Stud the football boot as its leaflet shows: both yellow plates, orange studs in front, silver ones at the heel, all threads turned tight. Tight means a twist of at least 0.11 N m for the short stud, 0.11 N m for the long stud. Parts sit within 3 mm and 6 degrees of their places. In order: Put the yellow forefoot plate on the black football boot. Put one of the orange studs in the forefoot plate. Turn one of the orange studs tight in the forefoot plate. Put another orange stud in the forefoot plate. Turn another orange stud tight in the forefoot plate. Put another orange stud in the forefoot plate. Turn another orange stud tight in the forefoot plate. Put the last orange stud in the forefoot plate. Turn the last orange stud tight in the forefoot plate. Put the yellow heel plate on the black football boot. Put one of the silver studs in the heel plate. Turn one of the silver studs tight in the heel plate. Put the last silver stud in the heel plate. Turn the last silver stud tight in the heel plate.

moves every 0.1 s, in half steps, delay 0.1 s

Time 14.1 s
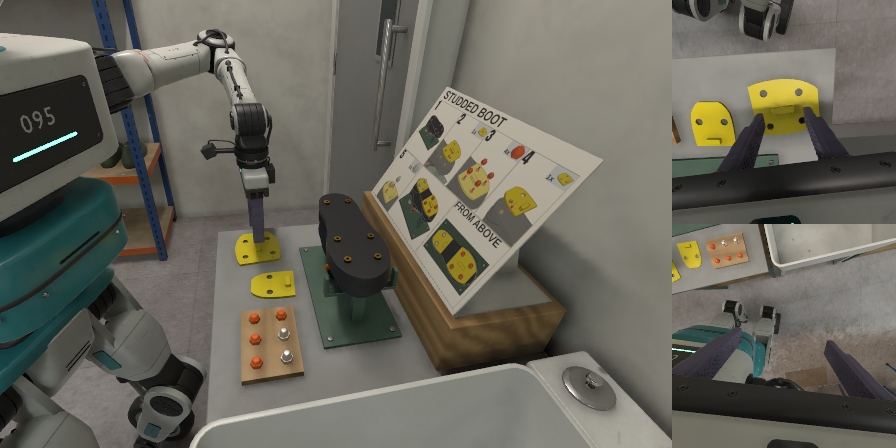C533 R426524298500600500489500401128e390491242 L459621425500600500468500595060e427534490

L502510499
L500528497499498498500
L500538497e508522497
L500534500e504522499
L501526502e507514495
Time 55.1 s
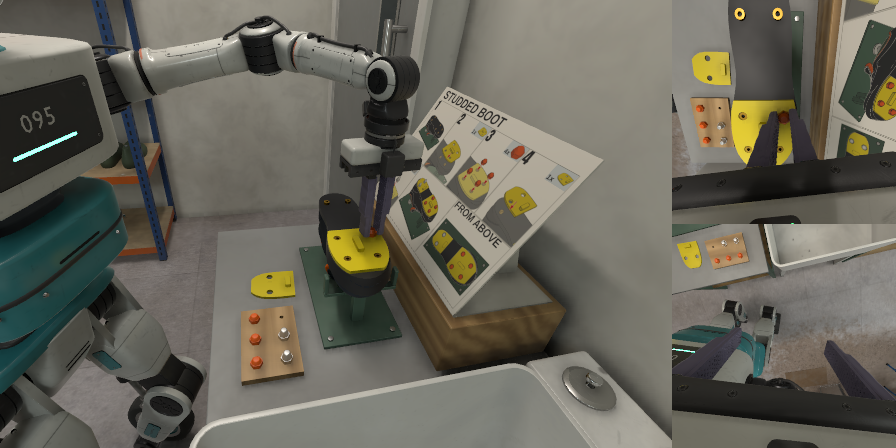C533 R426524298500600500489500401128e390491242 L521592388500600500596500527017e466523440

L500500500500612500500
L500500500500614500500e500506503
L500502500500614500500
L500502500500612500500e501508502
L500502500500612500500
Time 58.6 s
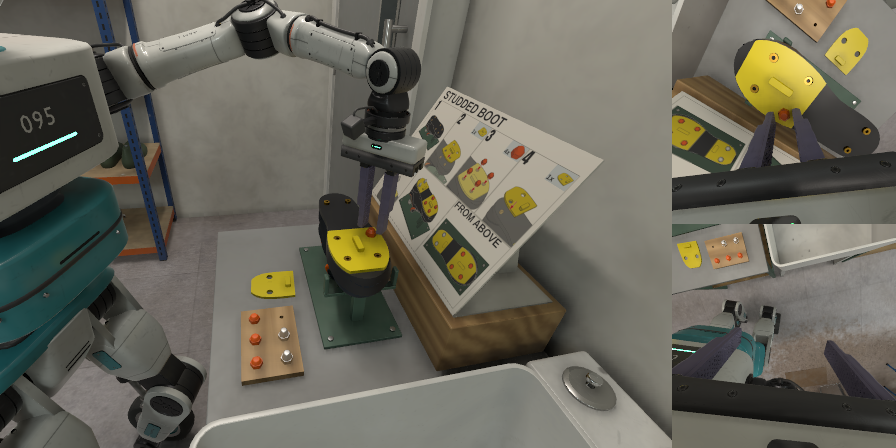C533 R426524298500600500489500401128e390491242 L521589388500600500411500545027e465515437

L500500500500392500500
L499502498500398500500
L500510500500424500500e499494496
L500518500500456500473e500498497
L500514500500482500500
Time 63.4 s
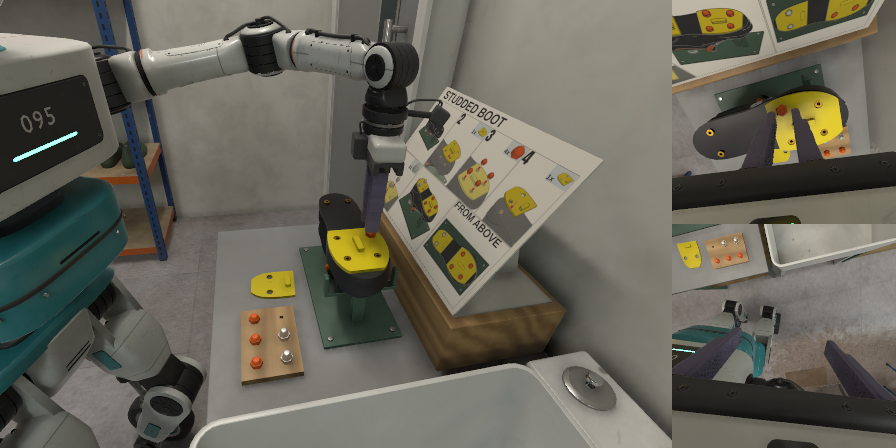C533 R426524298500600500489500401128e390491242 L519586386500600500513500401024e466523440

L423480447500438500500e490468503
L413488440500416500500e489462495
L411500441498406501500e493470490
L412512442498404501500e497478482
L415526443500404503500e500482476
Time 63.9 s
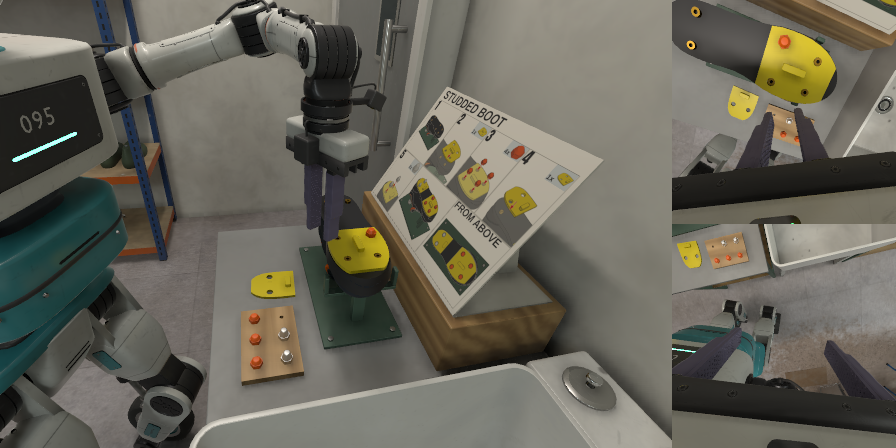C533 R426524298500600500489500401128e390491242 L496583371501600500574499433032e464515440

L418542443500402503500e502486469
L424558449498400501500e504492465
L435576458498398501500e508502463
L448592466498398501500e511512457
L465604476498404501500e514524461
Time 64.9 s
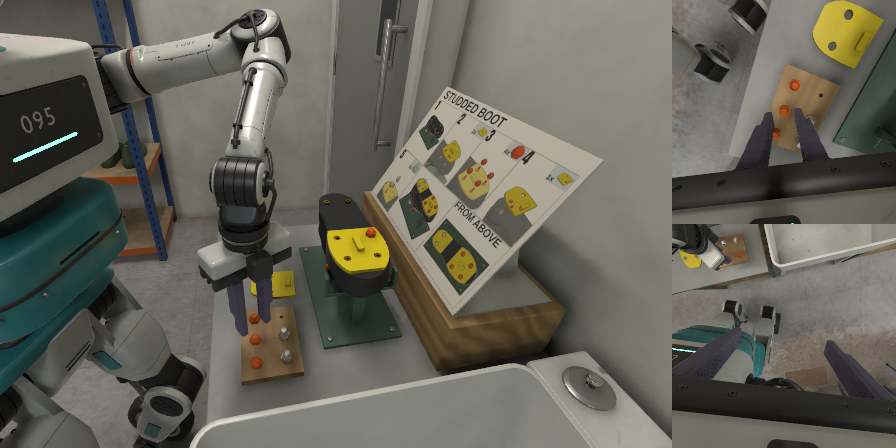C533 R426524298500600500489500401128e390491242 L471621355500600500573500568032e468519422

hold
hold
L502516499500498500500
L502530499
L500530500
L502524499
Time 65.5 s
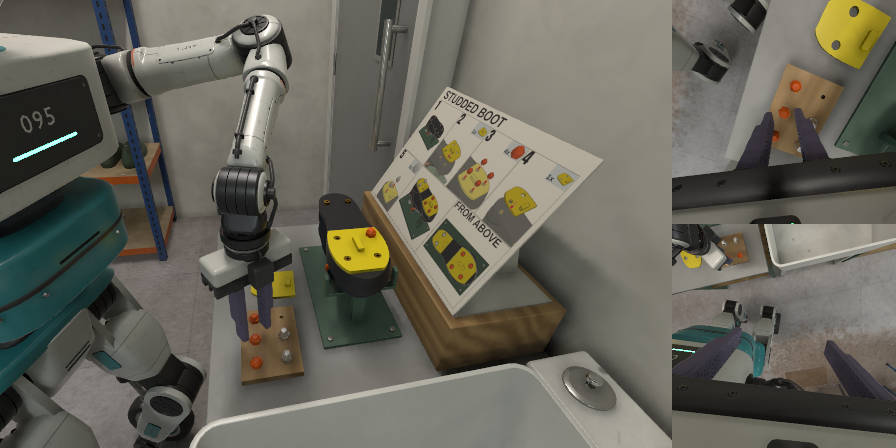C533 R426524298500600500489500401128e390491242 L471624355500600500573500569032e469522421

L502518499
L500514500
hold
hold
L500500500499500498468
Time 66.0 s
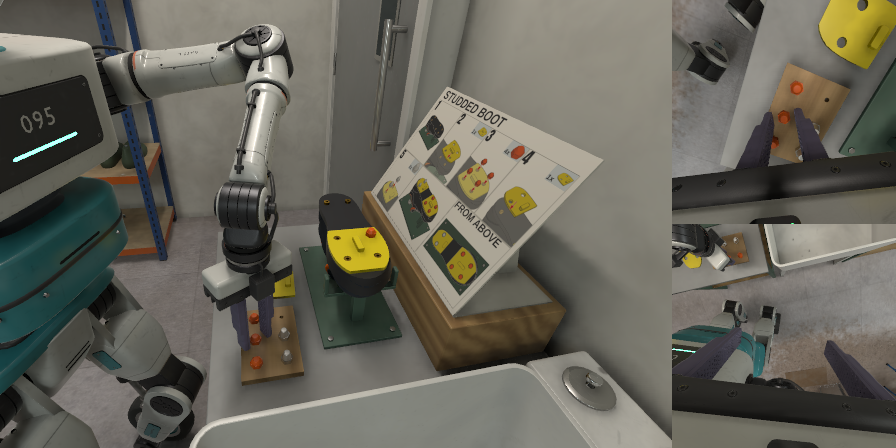C533 R426524298500600500489500401128e390491242 L471629355500600500572500569032e469525420

hold
L501500502500500500500
hold
L500500500
hold
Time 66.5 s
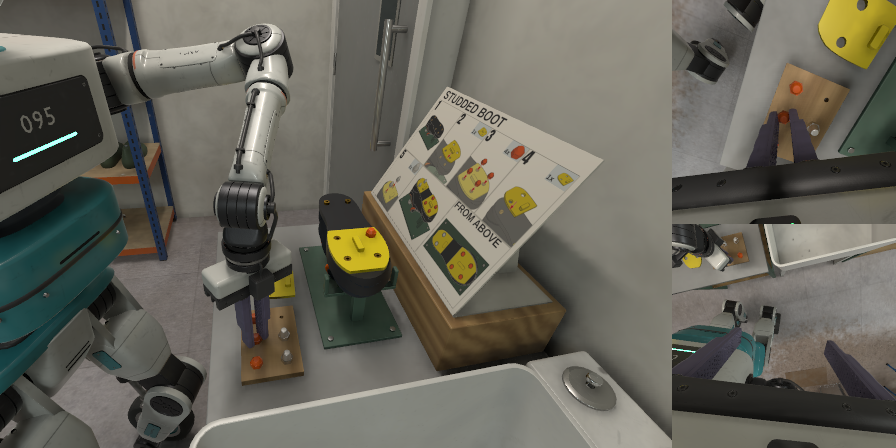C533 R426524298500600500489500401128e390491242 L472629355500600500573500569017e469524421

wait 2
L500480500
L500458500
L504434502500496500500e489460513
L510418503500486500500e484450516
L517410507501458502500e481448518
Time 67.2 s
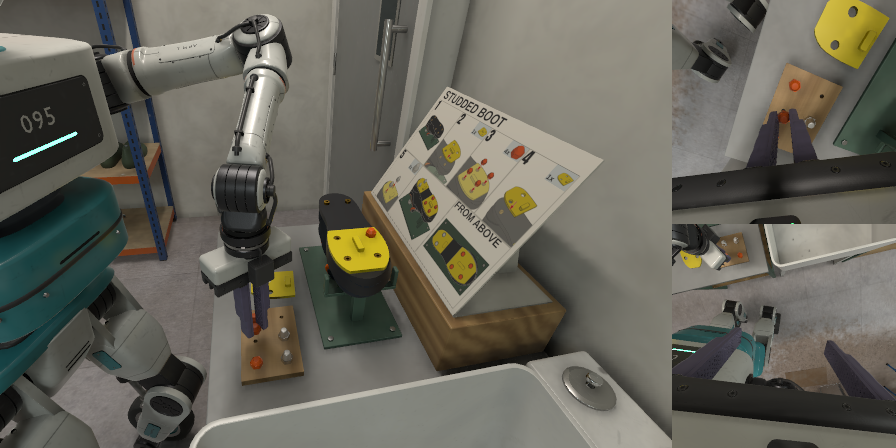C533 R426524298500600500489500401128e390491242 L472620355501600499572500570017e468519423

L527408510501428502500
L537410513501410502500
L547416518500400500500e478454514
L560426521500398500500e477458509
L569436524500398500500e482468503
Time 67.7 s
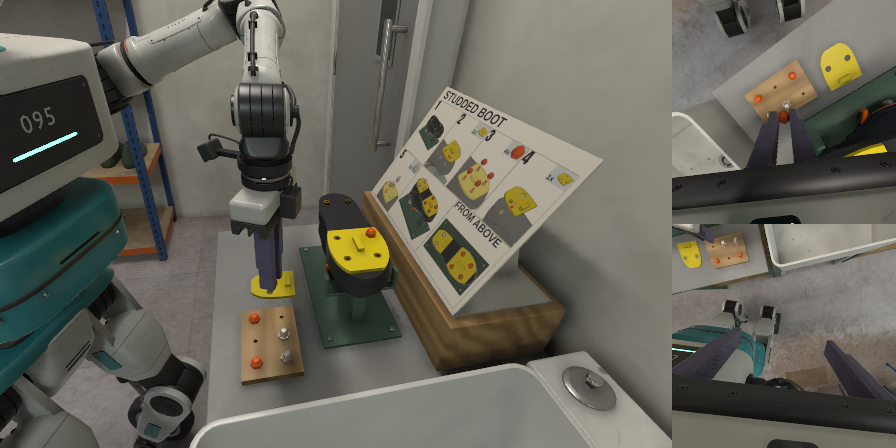C533 R426524298500600500489500401128e390491242 L481595358500600500510500599017e462505428

L576446527500396500500e488478497
L583456529500396500500e493486490
L587468532500398500500e498496484
L590476534500400500500e508512484
L589488532500402497500e519528482
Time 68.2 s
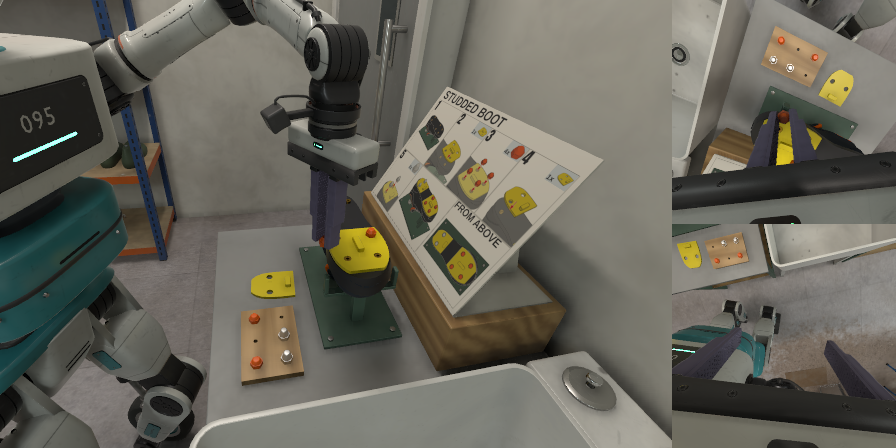C533 R426524298500600500489500401128e390491242 L502581366499600500422500562017e459500426

L585502530500408497500e523540481
L566514524500436497500e522538482
L542520514502466499500
L520514508502486499500
hold
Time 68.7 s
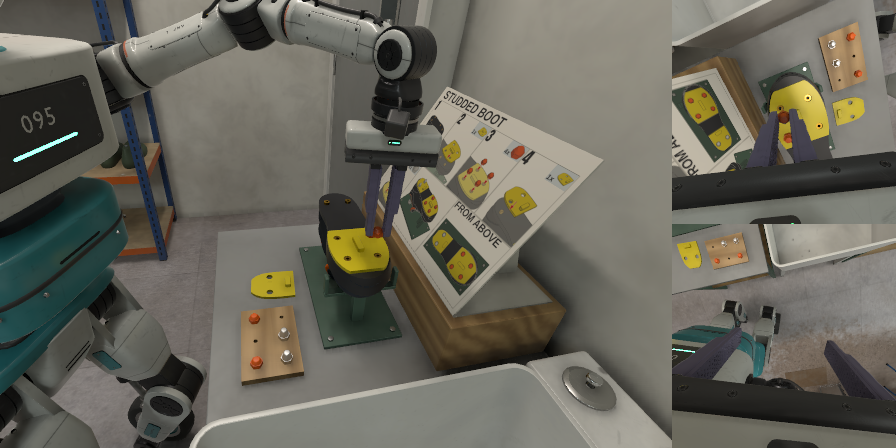C533 R426524298500600500489500401128e390491242 L522582373499600500400499497017e464509421

hold
hold
L500508497500518500500
L500514497500538500500
L500516497500562500500
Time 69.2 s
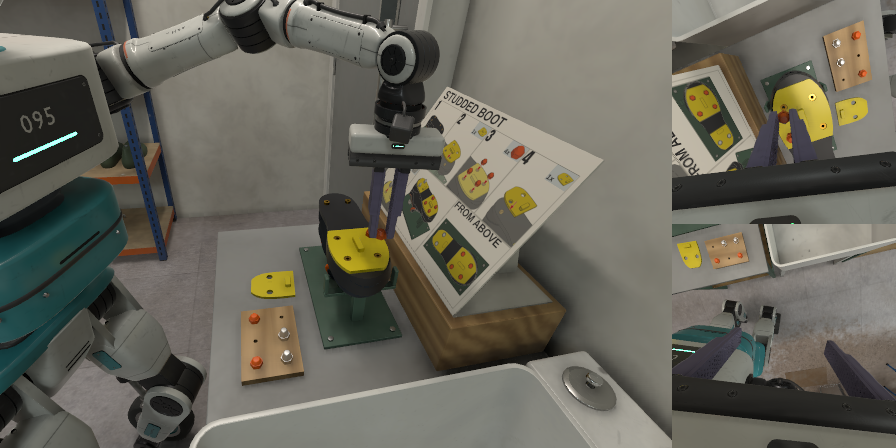C533 R426524298500600500489500401128e390491242 L523583373500600500400500501017e465510421

L502516496500576500500
L502518499500562500500e504512502
L500516500500540500500
L500516500500518500500
L500518500
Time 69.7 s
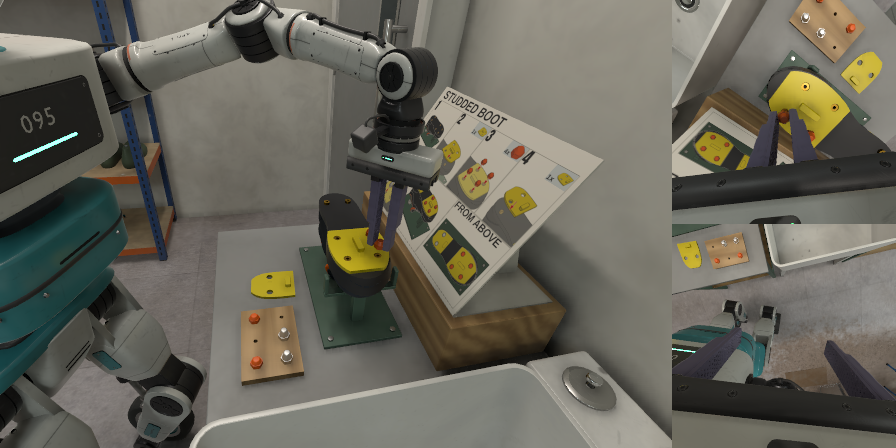C533 R426524298500600500489500401128e390491242 L523588373500600500415500553017e466514422

L500516500500500500500
L500512500
hold
hold
hold
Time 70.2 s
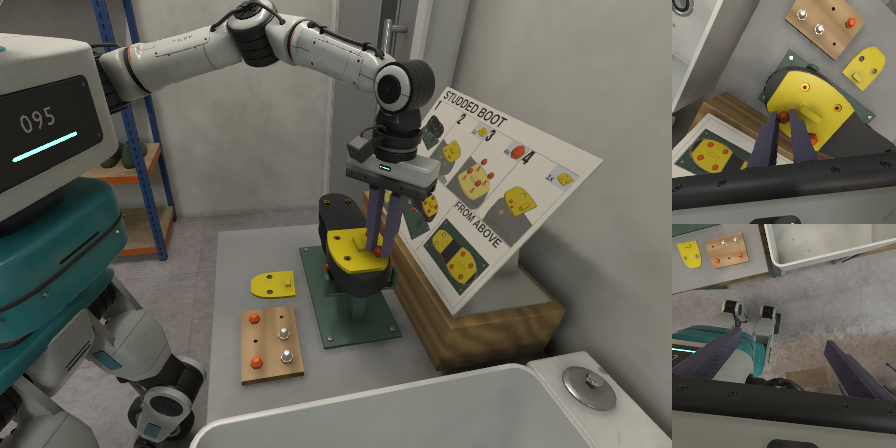C533 R426524298500600500489500401128e390491242 L523591373500600500416500554017e467516422

L502504499500548500500
L502504499500598500500e502510506
L502504499499612498500
L502504499500614500500e502510506
L502504499500614500500
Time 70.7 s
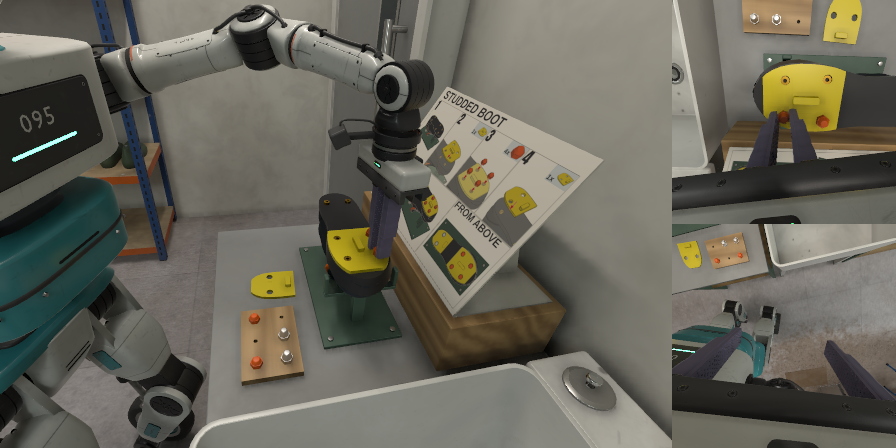C533 R426524298500600500489500401128e390491242 L523591373500600500470500595017e467517423

L502504499500614500500
L502504499500614500500e502512503
L502504499500614500500
L502504499500614500500e501508502
L502504499500614500500
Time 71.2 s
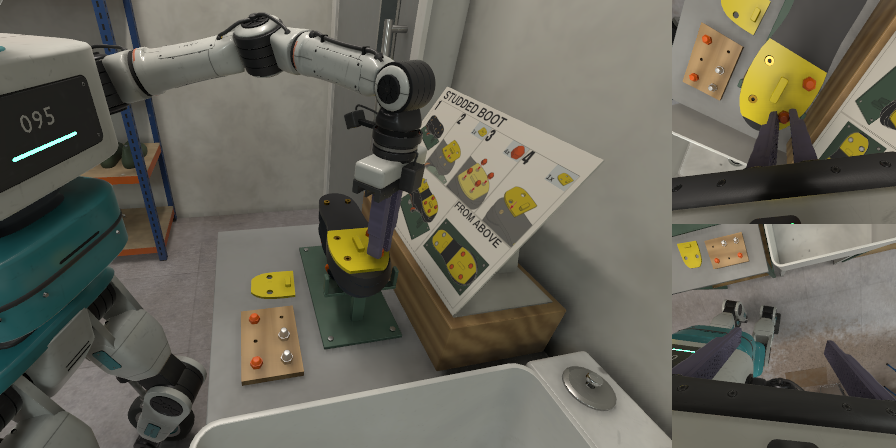C533 R426524298500600500489500401128e390491242 L523591373500600500570500571017e468521424

L502504499499614498500
L502504499499614498500e502508506
L502504499500614500500
L502504499500614500500
L502504499499614498500e501506504
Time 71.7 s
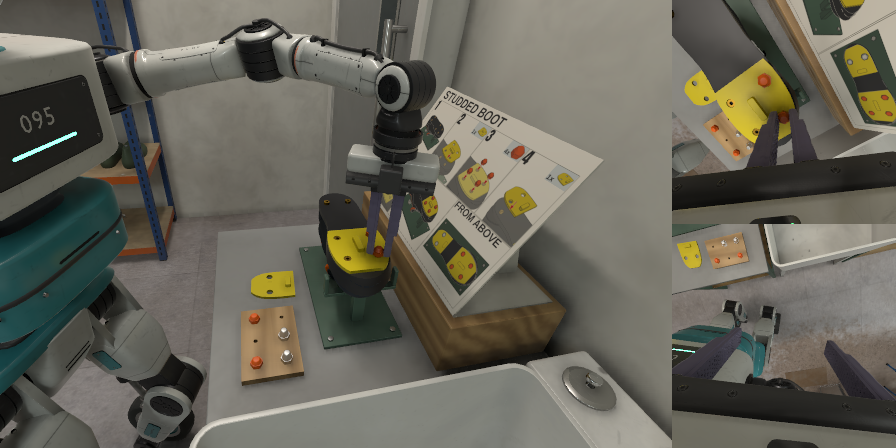C533 R426524298500600500489500401128e390491242 L523591373500600500596500471017e469523425

L502504499499614498500
L502504499499614498500
L502504499500606500510e500506503
L502504499500566500500
hold
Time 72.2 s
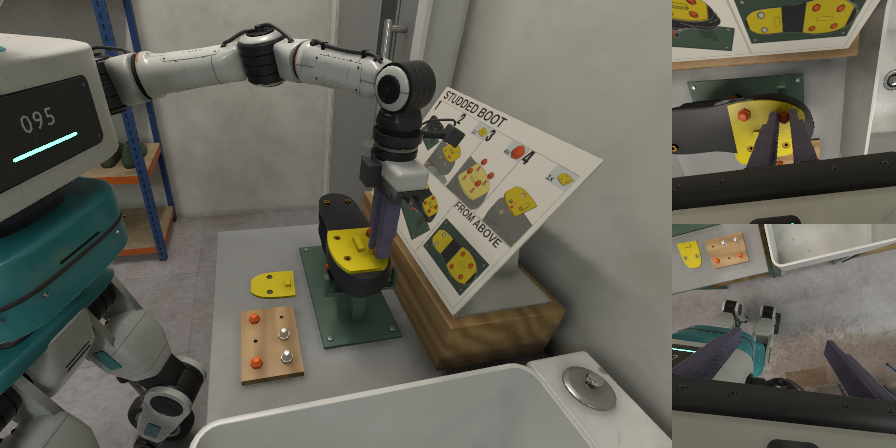C533 R426524298500600500489500401128e390491242 L523591373500600500526500403017e469525425

hold
hold
L500500500499500498500
L500496500499498498500
L500486500500486500500
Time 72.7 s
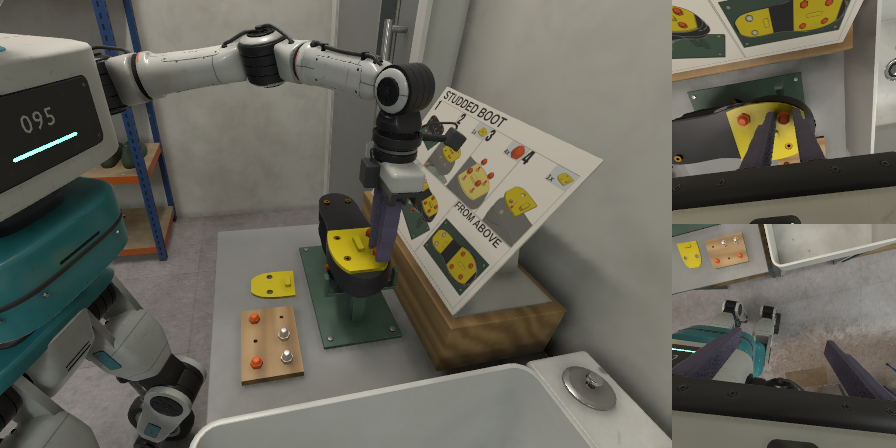C533 R426524298500600500489500401128e390491242 L523592372500600500522500402027e469525425

L500478500500470500500
L499484498500438500500
L498496501500408500500e499490498
L500500500500396500500
L500500500500392500500e498490497
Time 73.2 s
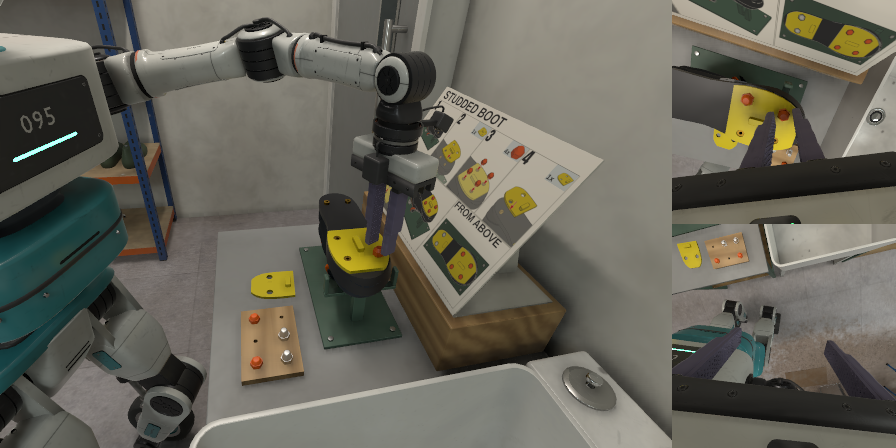C533 R426524298500600500489500401128e390491242 L523588373501600500571499429027e469523425

L500500500498392501500
L500500500498392501500
L500500500500392503500e497490495
L500500500501394502500
L500500500500394500500
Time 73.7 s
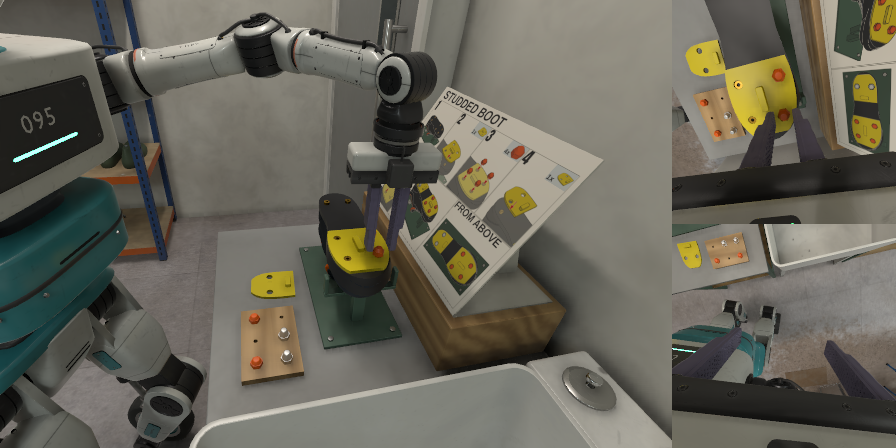C533 R426524298500600500489500401128e390491242 L523588373500600500597500525027e468521425

L500502500500392500500e497492500
L500500500500392500500
L499498498500394500500e497488495
L500500500500394500500
L500502500498398501500
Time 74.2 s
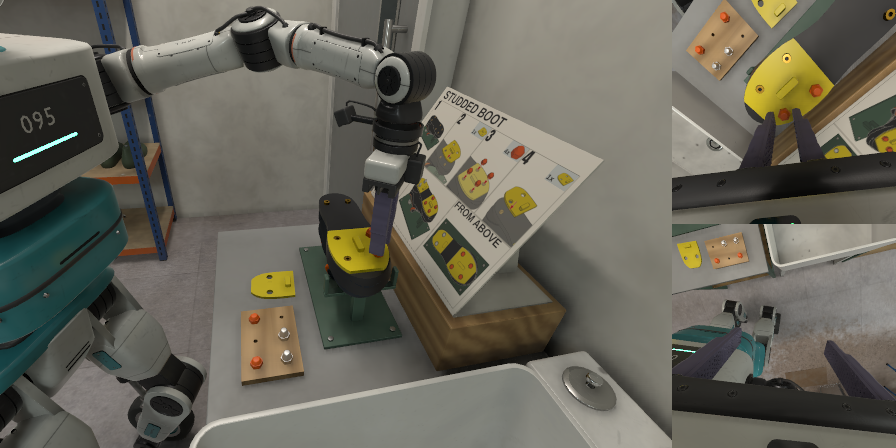C533 R426524298500600500489500401128e390491242 L523588372501600500528500596027e468518424

L500510500498424501500e499496498
L500518500500456500473
L500514500500480500500
hold
hold
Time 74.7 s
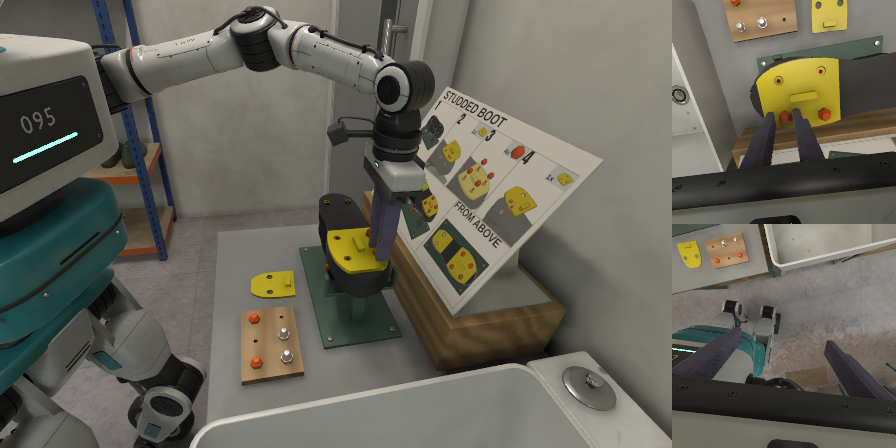C533 R426524298500600500489500401128e390491242 L523591372500600500478500598027e467518423

hold
hold
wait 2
L499500498500544500500
L499500498500588500500
L499500498500602500500e502506503
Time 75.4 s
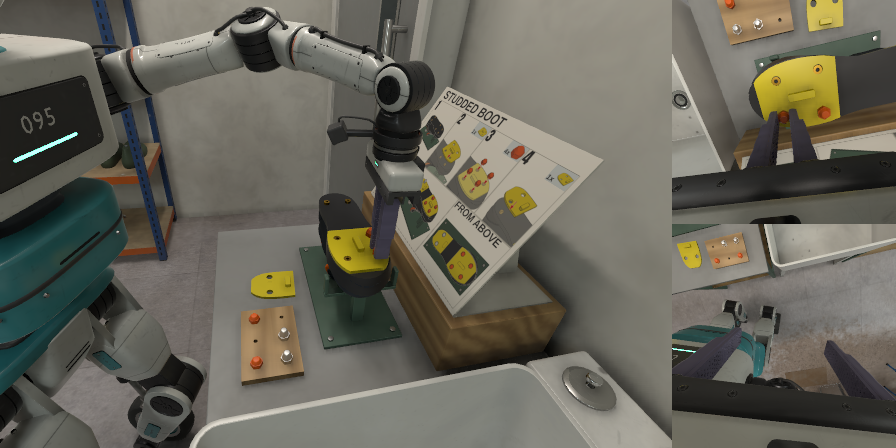C533 R426524298500600500489500401128e390491242 L523591373500600500492500600017e468519423

L500500500500604500500
L500500500500602500500
L500500500500602500500e501506502
L500500500500602500500
L500500500500602500500
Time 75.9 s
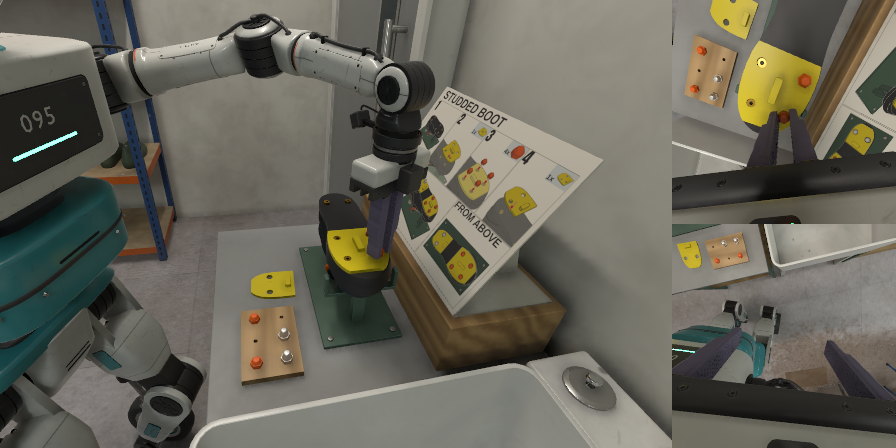C533 R426524298500600500489500401128e390491242 L523591373500600500579500562017e468521424

L500500500500602500500e501506502
L500500500500602500500
L500500500500602500500
L500500500499602498500e502506506
L500500500499602498500
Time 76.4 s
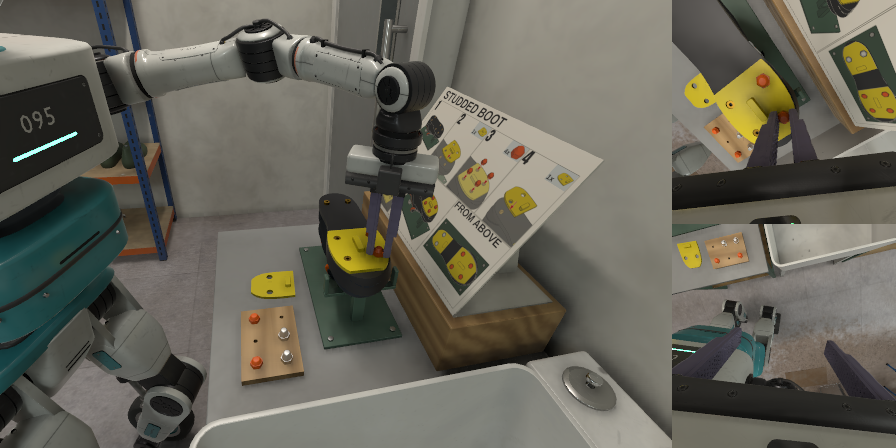C533 R426524298500600500489500401128e390491242 L523591373500600500595500469017e469524425

L502500499500602500500
L502500499500602500500e500504500
L502500499499596498510
L502500499499560498500
hold
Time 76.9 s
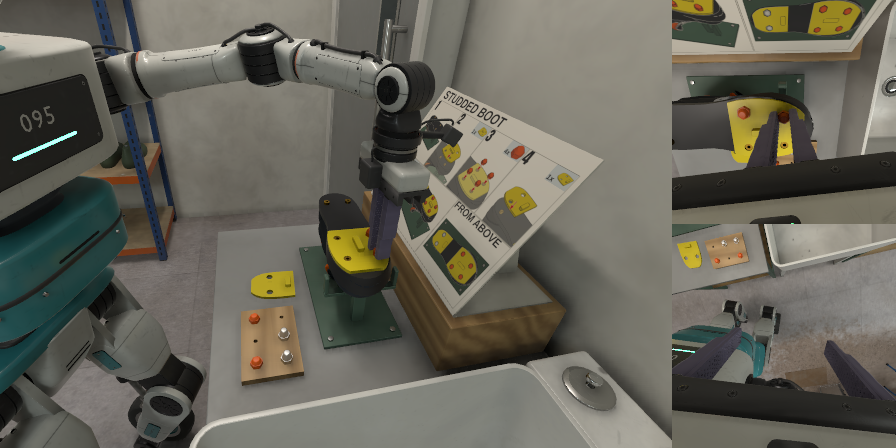C533 R426524298500600500489500401128e390491242 L523591373500600500528500404017e469525425

L502500499500502500500
hold
hold
L500498500500498500500
L500488500500486500500
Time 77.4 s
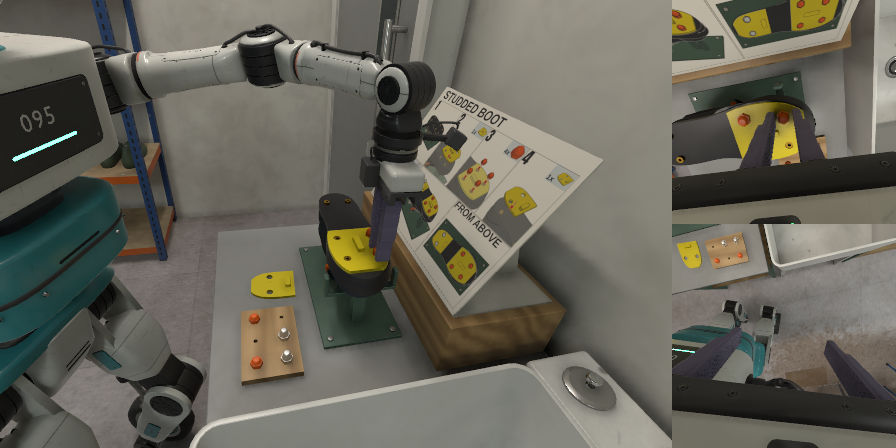C533 R426524298500600500489500401128e390491242 L523591372500600500520500402027e469525425

L500480500500468500500
L498486501500438500500e496484501
L500496500500408500500e496486498
L500500500500394500500
L500500500500392500500
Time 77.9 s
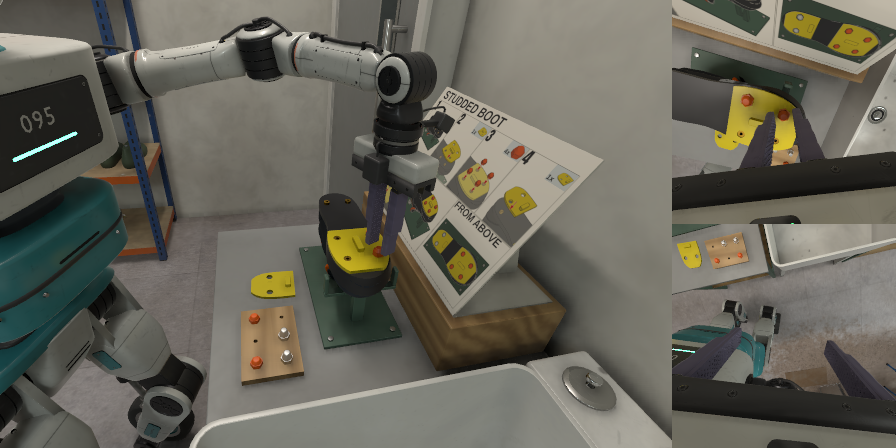C533 R426524298500600500489500401128e390491242 L523588372500600500570500428027e469523425

L500500500500394500500e497492500
L500500500500394500500
L500500500500392500500e498490497
L500500500498392501500
L500500500498394501500
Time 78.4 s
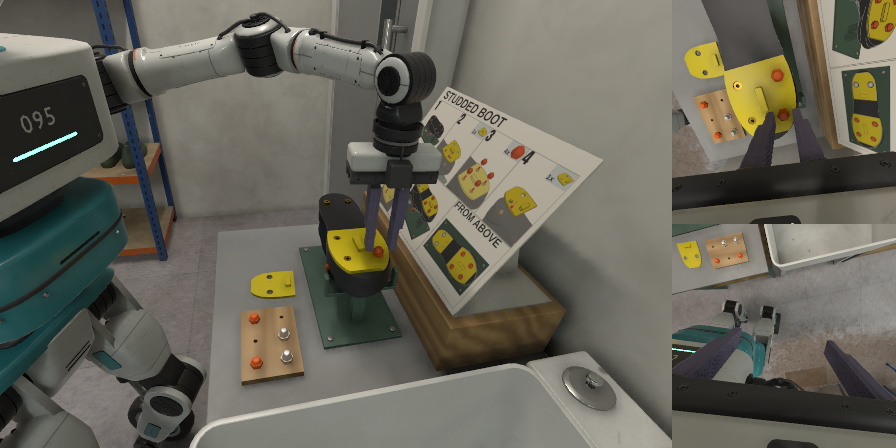C533 R426524298500600500489500401128e390491242 L523588373501600500597499523027e468521425

L500500500500392500500e498488494
L500500500500392500500
L497500500498394501500
L498500501498394501500e499490496
L501502502500398500500
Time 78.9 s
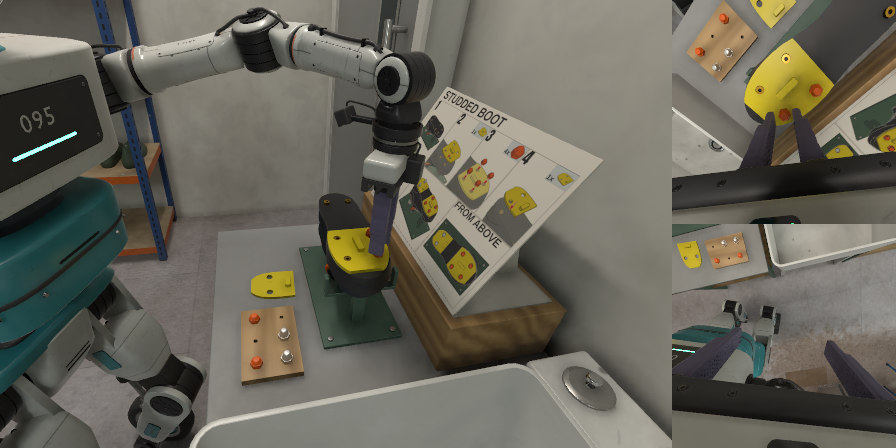C533 R426524298500600500489500401128e390491242 L523588373500600499530500595027e468519424

L502510499500424500500
L499518498498456501473
L500514500498480501500
hold
hold
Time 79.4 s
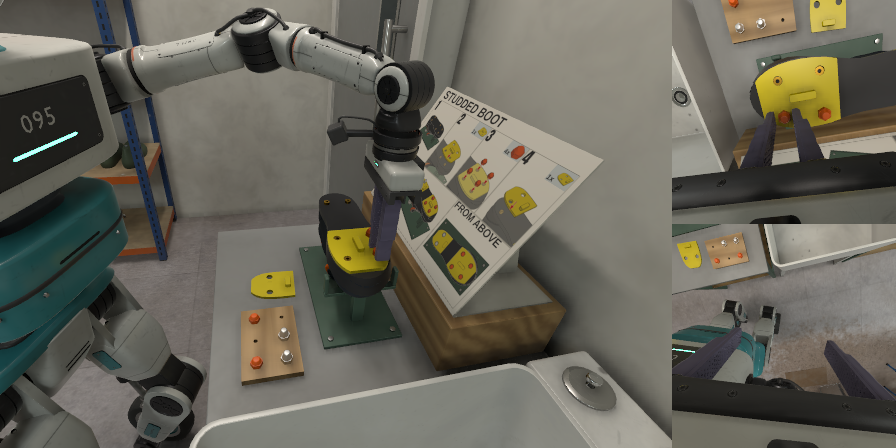C533 R426524298500600500489500401128e390491242 L523591373500600499480501598018e468518424

hold
hold
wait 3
L500500500500544500500e500498497
L500500500500588500500
L500500500502600499500
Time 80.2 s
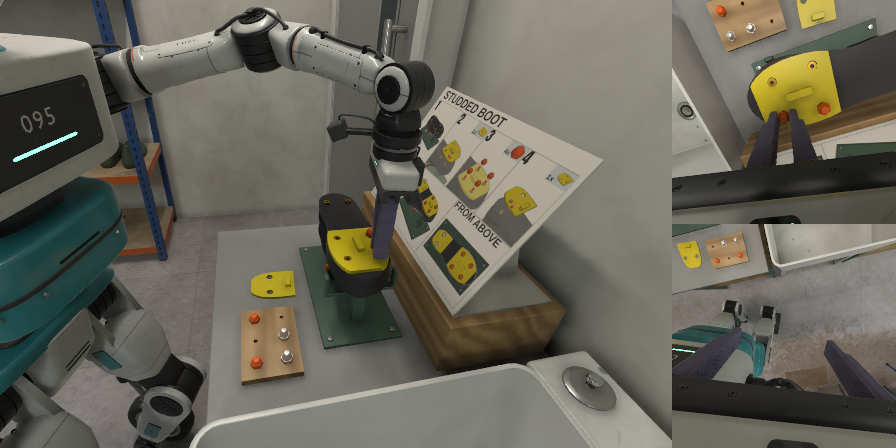C533 R426524298500600500489500401128e390491242 L523591373500600499504501600017e468518424

L500500500502600499500e501506502
L500500500500602500500
L500500500500602500500
L500500500500602500500e501506502
L500500500500602500500
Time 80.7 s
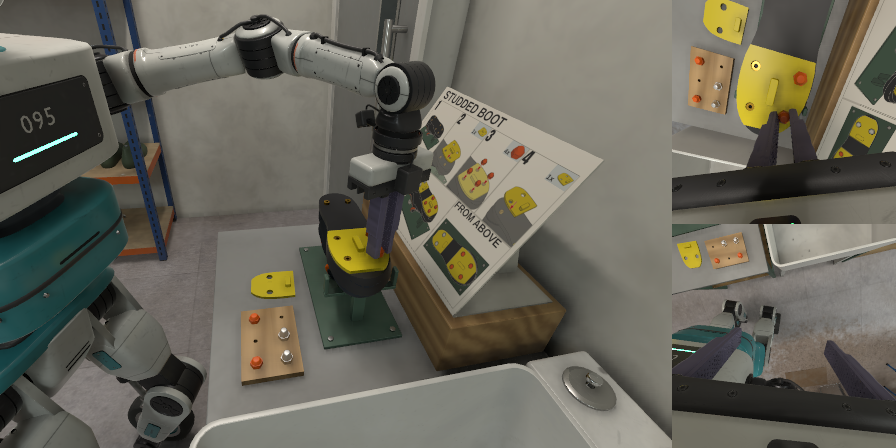C533 R426524298500600500489500401128e390491242 L523591373500600500585500553017e468521425

L500500500502602499500
L500500500499602498500e502504503
L500500500499602498500
L500500500500602500500
L500500500500602500500
